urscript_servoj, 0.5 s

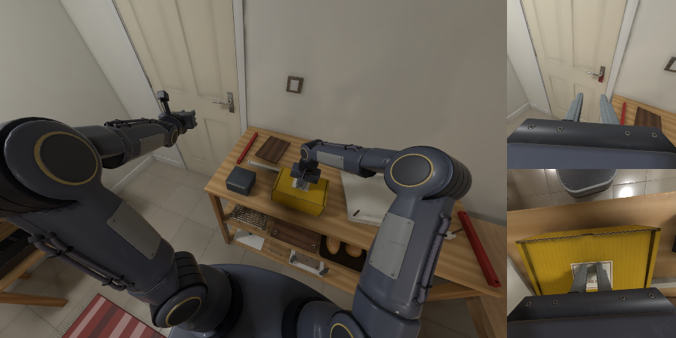R joints -11 49 10 83 -34 57 -134, 539 -75 965, 4 -1 -100, 15 99 0, 16. L joints -36 10 -60 107 -30 -14 17, 574 421 1236, 94 23 -27, 24 -97 0, 30. Torso joints 574. Base. Head 14 48. Camera 48 20 1586, 65 16 -75, 25 -97 0
servoj([-0.1861, 0.8605, 0.1709, 1.4423, -0.5879, 1.0002, -2.3358]) # right
rq_move(219) # right
servoj([-0.6329, 0.1693, -1.0552, 1.8659, -0.5268, -0.2503, 0.2980]) # left
rq_move(185) # left
set_torso([0.574])
set_base([0.000, 0.000, 0.0000])
set_head([0.2488, 0.8405])

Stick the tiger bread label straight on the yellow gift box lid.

servoj([-0.1778, 0.8803, 0.1781, 1.3723, -0.5807, 1.0461, -2.3689]) # right
rq_move(218) # right
servoj([-0.6328, 0.1693, -1.0548, 1.8652, -0.5272, -0.2491, 0.2984]) # left
set_base([0.000, 0.000, 0.0005])
